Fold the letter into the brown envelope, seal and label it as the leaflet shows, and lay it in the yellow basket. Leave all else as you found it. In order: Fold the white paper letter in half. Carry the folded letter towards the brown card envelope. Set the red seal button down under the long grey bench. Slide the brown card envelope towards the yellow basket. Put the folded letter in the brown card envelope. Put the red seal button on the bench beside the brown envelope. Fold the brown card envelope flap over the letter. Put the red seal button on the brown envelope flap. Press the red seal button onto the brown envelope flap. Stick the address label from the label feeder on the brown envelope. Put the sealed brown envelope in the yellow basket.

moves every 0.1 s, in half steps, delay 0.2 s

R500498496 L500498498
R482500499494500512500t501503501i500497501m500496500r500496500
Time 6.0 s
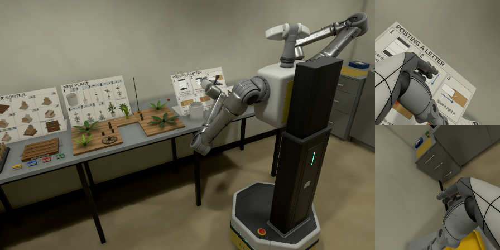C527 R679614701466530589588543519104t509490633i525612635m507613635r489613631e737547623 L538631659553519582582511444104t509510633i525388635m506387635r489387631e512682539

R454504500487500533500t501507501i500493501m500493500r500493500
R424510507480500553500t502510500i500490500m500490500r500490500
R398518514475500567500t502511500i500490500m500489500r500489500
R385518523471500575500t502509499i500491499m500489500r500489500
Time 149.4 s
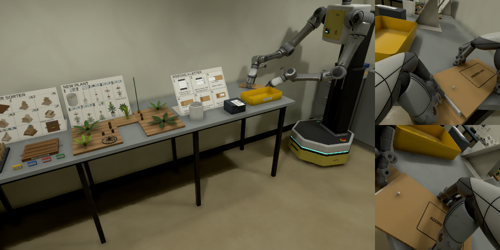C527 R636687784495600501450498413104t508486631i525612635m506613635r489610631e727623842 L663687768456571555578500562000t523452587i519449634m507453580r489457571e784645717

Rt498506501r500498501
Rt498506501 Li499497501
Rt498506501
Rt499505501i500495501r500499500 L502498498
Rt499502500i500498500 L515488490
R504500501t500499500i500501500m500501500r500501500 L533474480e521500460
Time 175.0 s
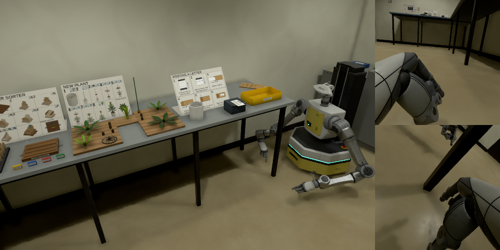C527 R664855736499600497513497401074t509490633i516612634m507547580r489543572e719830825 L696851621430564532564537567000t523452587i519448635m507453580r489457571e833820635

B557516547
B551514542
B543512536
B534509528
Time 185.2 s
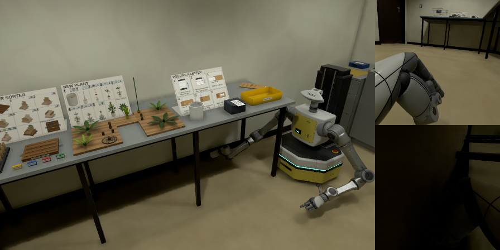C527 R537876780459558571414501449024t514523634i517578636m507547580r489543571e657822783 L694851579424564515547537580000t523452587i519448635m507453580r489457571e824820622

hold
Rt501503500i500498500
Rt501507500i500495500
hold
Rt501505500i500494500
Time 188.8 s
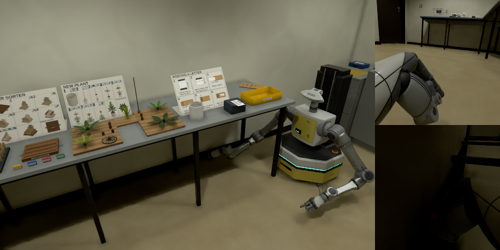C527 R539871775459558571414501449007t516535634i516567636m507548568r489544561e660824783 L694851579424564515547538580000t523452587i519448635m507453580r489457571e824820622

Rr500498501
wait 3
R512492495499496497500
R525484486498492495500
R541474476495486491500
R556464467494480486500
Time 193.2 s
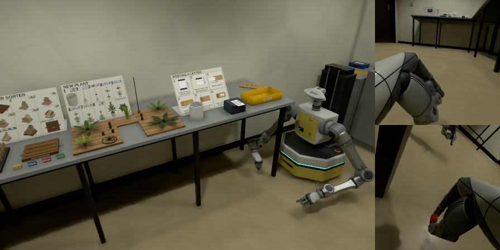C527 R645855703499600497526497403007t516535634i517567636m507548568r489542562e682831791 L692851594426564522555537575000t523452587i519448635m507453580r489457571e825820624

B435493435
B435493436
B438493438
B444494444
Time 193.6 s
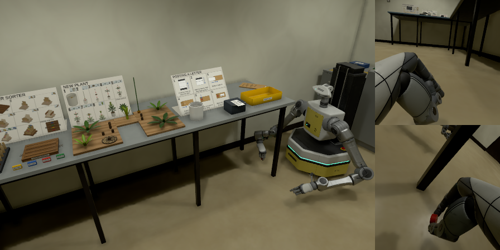C527 R665855740499600497508497400007t516535634i517567636m507548568r489542562e716831819 L690851624432564535568538563000t523452587i519448635m507453580r489457571e827821629

B452495452
B462495462
B473496472
B485498485
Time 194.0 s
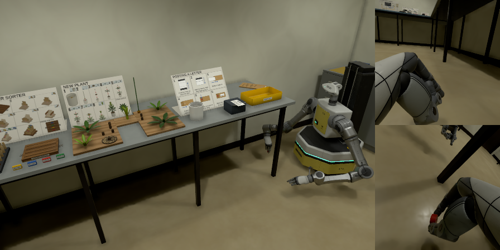C527 R687855767498600497492497400007t516535634i517567636m507548568r489542562e752831838 L694851649438564546577538552000t523452587i519448635m507453580r489457571e830821633

hold
hold
hold
hold
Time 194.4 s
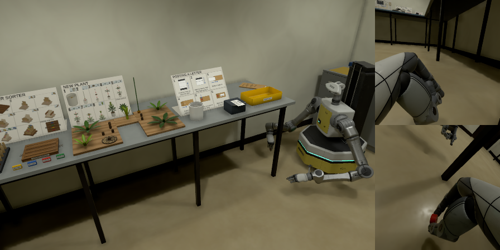C527 R693855774498600497488497401007t516535634i517567636m507548568r489542562e764831843 L696851655440564548579537549000t523452587i519448635m507453580r489457571e831821634

hold
R500496500 L500494500
R500490500e500490500 L500488500e500492500
R500482500e500482500 L500482500e500484502
R500474500e502476500 L500476500e500476502
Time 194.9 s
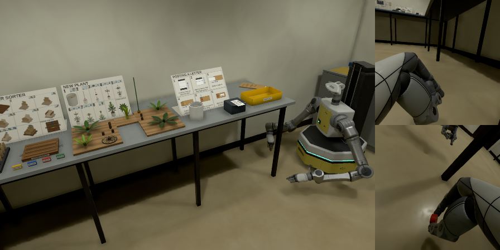C527 R693855773498600497488497401007t516535634i517567636m507548568r489542562e764831843 L696851655440564548579537549000t523452587i519448635m507453580r489457571e831820634

R500470500e502472500 L500470500e500470500
R500464500e502464500 L500462500e500464500
R500458500e500460500 L500456502e500460500
R502452500e498458500 L500450502e500456496
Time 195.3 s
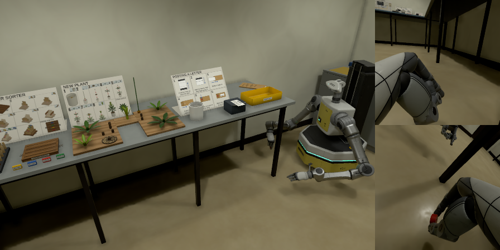C527 R693849773498600497488497401007t516535634i517567636m507548568r489542562e764826843 L695845655440564548579538549000t523452587i519448635m507453580r489457571e831816634

R502446502e496456502 L500446500e500452492
R500450502e498456500 L502450500e500452494
R500454500e498456498 L502452500e500454498
R500458500e500458498 L500456500e500458502
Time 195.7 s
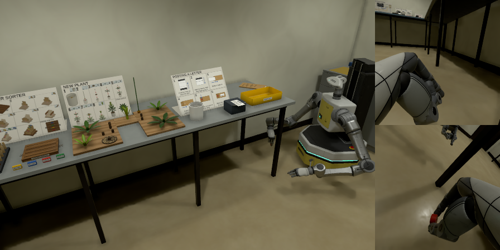C527 R693840773498600497488497401007t516535634i517567636m507548568r489542562e764817843 L695836655440564548579538549000t523452587i519448635m507453580r489457571e831806633

R500458500e500458500 L500458500e498460502
R500458500e500458500 L500458500e498460500
R500456500e500458500 L500454500e500458500
R500454500e500458500 L500454500e500456500
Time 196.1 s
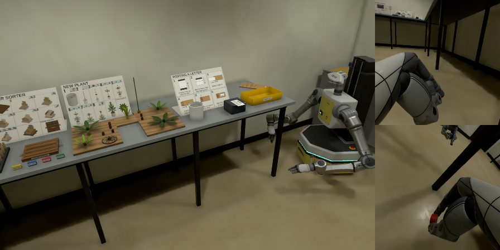C527 R693830773498600497488497401007t516535634i517567636m507548568r489542562e763808843 L695826655440564548579537549000t523452587i519448635m507453580r489457571e831797633

R500454500e500456500 L500454500e500456498
R500456500e500458500 L500456500e500458500
R502458502e500460500 L502458502e500460502
R502460502e502460500 L502458502e500462502
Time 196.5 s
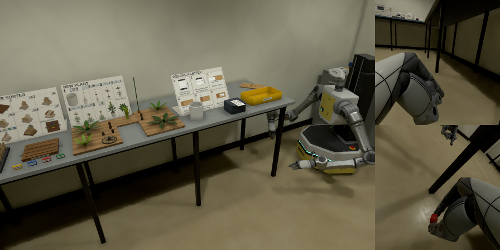C527 R693821773498600497488497401007t516535634i517567636m507548568r489542562e763798843 L695818655440564548579537549000t523452587i519448635m507453580r489457571e831787632

R500456500e500458500 L500454500e498458500
R500456500e498456500 L500454500e498458500
R500456500e500458500 L500456500e498458500
R500458500e500460500 L500458500e498460502
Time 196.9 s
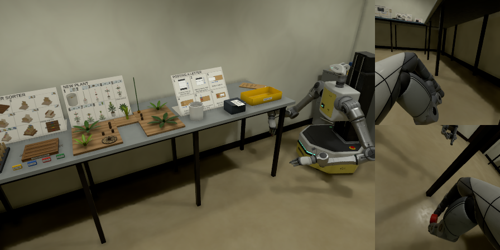C527 R693812773498600497488497401007t516535634i517567636m507548568r489542562e763790843 L695809655440564548579537549000t523452587i519448635m507453580r489457571e831779633

R500456500e500458500 L500454500e498458498
R502456502e500458500 L502454502e500456498
R502456502e500458500 L502456502e500458500
R500458500e500458500 L500458500e498460502
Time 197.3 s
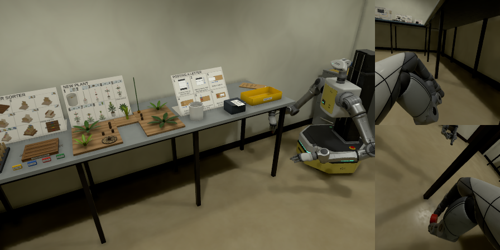C527 R693802773498600497488497401007t516535634i517567636m507548568r489542562e763781843 L695799655440564548579537549000t523452587i519448635m507453580r489457571e831770633

R500456500e498458498 L500456500e498458500
R500456500e500458498 L502456500e498458500
R502454500e500458500 L502454500e500458500
R502458502e500458500 L500456502e498460500
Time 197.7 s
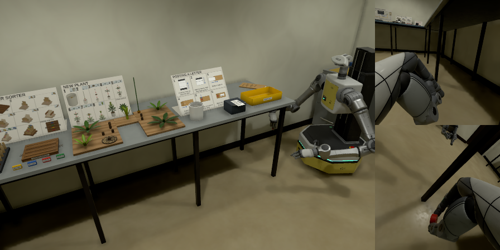C527 R693793773498600497488497401007t516535634i517567636m507548568r489542562e763772843 L695790655440564548579537549000t523452587i519448635m507453580r489457571e831761633

R500460502e500458500 L500458502e498460502
R500460500e500458500 L500458500e498460502
R502456500e500458500 L502456500e498458500
R502456502e500458500 L502456500e498458500
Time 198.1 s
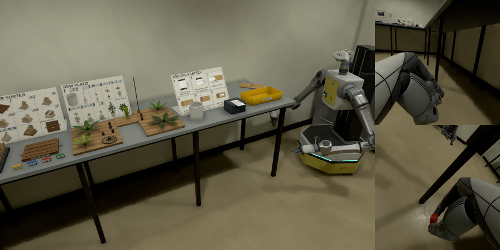C527 R693785773498600497488497401007t516535634i517567636m507548568r489542562e763763843 L695781655440564548579537549000t523452587i519448635m507453580r489457571e831752633

R500454502e498458500 L502454502e498456498
R500456500e498458498 L500454502e498458498
R500456500e500458498 L500456500e498458500
R502458500e500458500 L500456500e498460502
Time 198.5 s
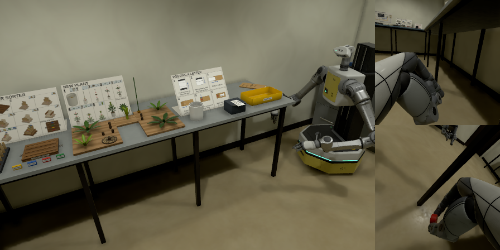C527 R693775773498600497488497401007t516535634i517567636m507548568r489542562e763754843 L696772655440564548579537549000t523452587i519448635m507453580r489457571e831743633

R502456502e500458500 L502456500e498458500
R500458502e500458500 L502456502e498458500
R500456500e498458500 L502456502e498458500
R502458500e498458500 L500456502e498460500
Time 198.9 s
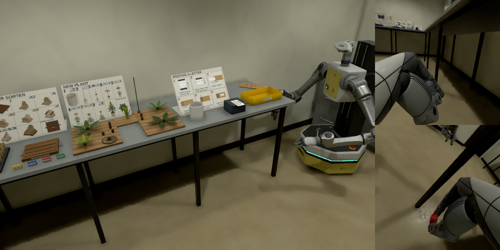C527 R693767773498600497488497401007t516535634i517567636m507548568r489542562e763745843 L695764655440564548579537549000t523452587i519448635m507453580r489457571e831734633

R502462502e502460498 L500460500e498462502
R500468502e504462498 L500466500e498466508
R500474500e502468498 L502474500e498474508
R502480500e500478500 L502482502e498482504
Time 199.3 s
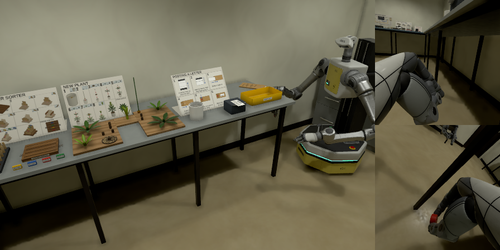C527 R693758774498600497488497401007t516535634i517567636m507548568r489542562e764736843 L695754655440564548579537549000t523452587i519448635m507453580r489457571e831725633

R502488500e500490500 L502488502e498490500
hold
hold
R492498512488514500500
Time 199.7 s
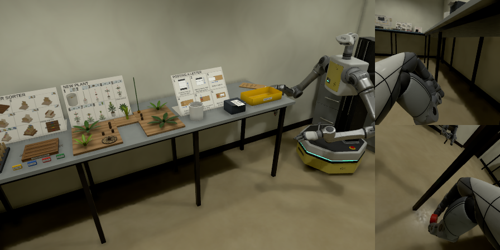C527 R693755773498600497488497401007t516535634i517567636m507548568r489542562e764731843 L695752655440564548579538549000t523452587i519448635m507453580r489457571e831721634

R480496520478528502500
R460490511476540515500
R444482495481550530500
R438478485483554540500
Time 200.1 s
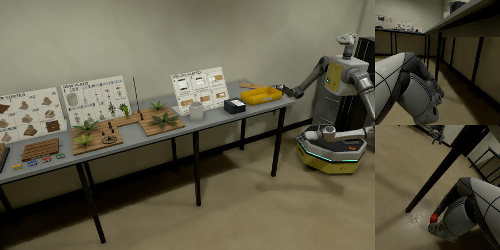C527 R690755775496599488475487404007t516535634i517567636m507548568r489542562e768733844 L696752655440564548579538549000t523452587i519448635m507453580r489457571e831721634

R438478483479552544500
R444486487469548543500e570536427
R452498495461542541500 L500496502
R464512509451538533500
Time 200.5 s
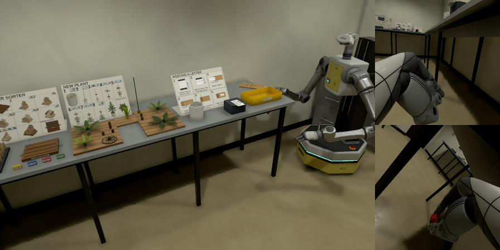C527 R675750772464591480448462423007t516535634i517567636m507548568r489542562e779740833 L696752655440564548579537549000t523452587i519448635m507453580r489457571e831720634

R472520521442534523500
R483526530438530515500
R489530538436528507500
R493534546434526501500
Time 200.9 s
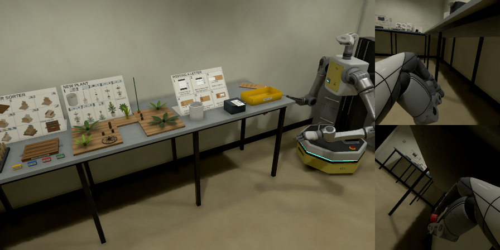C527 R666752773441571462442429459007t516535634i517567636m507548568r489542562e793745822 L695751655440564548579537549000t523452587i519448635m507453580r489457571e831720634

R497532552434524497500
R499532558434524493500
R499530562434524489500
R499526568436524485500
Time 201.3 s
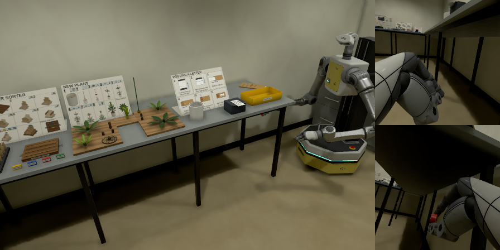C527 R665758781433551446439421501007t516535634i517567636m507548568r489542562e797745831 L695751655440564548579537549000t523452587i519448635m507453580r489457571e831720634

R497520570438526485500
R494514574440528483500
R492508578442532481500e525514453
R486500582444536481500e512506478
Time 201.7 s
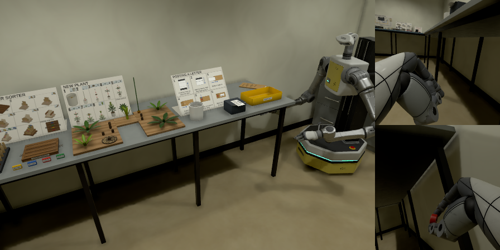C527 R664763797425528440437443552007t516535634i517567636m507548568r489542562e797743841 L695751655440564548579537549000t523452587i519448635m507453580r489457571e831720634

R482494582446538483500e494500502
R477496566452540487500e480496506
R479498546460538491500e468494503
R483500526468532495500e468494499
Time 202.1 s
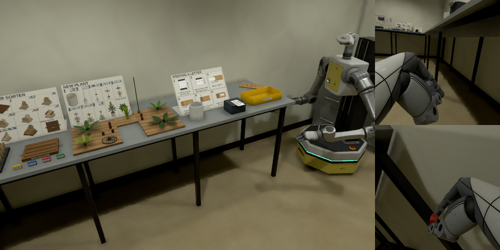C527 R660763815413515452450479584007t516535634i517567636m507548568r489542562e800745836 L695751655440564548579537549000t523452587i519448635m507453580r489457571e831720634

R486502516478524496500e472496499
R492500508488512498500e482498498
R498498502496504500500e492498498
hold
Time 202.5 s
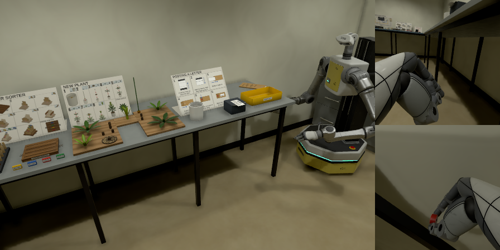C527 R656763821406510469469500595007t516535634i517567636m507548568r489542562e794744837 L695751655440564548579537549000t523452587i519448635m507453580r489457571e831720634

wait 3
R502496502
hold
R502498502
hold
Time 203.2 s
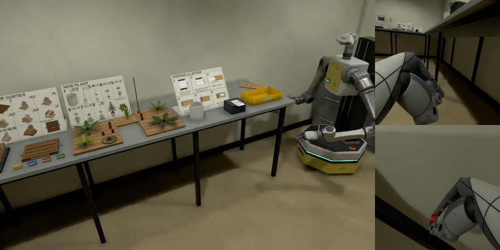C527 R656763821405510469469500595007t516535634i517567636m507548568r489542562e793744836 L695751655440564548579537549000t523452587i519448635m507453580r489457571e831720634

hold
R502496502
R502492502e500494500 L502490500e498494500
R502484500e498486498 L502482500e498486500
R500476500e498476498 L500474502e498478500
R500470500e498470500 L500470502e498470502
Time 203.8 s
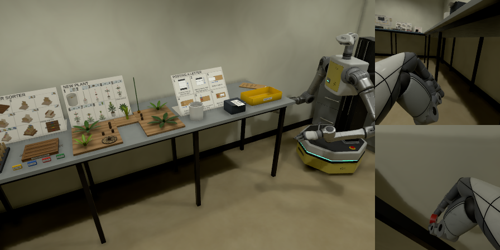C527 R656763821405510469469500595007t516535634i517567636m507548568r489542562e793743837 L695751655440564548579537549000t523452587i519448635m507453580r489457571e831720634

R500462502e498462500 L502462502e498464500
R502454502e500458500 L502454500e500456498
R502448502e500456502 L502448500e498452494
R502446502e500456504 L500446500e498450492
